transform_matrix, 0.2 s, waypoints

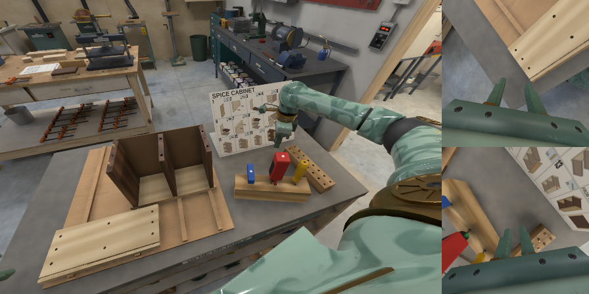R 420 -483 1010, 1 0 -100, 72 -69 1, 18. L 428 359 1011, 40 0 -92, -84 -41 -36, 40. Base. Head -30 45. Camera 106 -41 1478, 61 -35 -71, -50 -87 0
right matrix: 0.694 0.720 0.008 0.420 0.720 -0.694 -0.003 -0.483 0.003 0.008 -1.000 1.010; gripper: 0.018
left matrix: 0.378 -0.837 0.395 0.428 -0.912 -0.411 0.001 0.359 0.162 -0.361 -0.918 1.011; gripper: 0.040
base: 0.000 0.000 0.000
head: -0.525 0.786

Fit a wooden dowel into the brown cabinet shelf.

right matrix: 0.687 0.726 0.003 0.411 0.726 -0.687 -0.010 -0.531 -0.005 0.009 -1.000 0.986
left matrix: 0.378 -0.837 0.395 0.428 -0.912 -0.411 0.001 0.359 0.161 -0.361 -0.919 1.011
head: -0.522 0.785
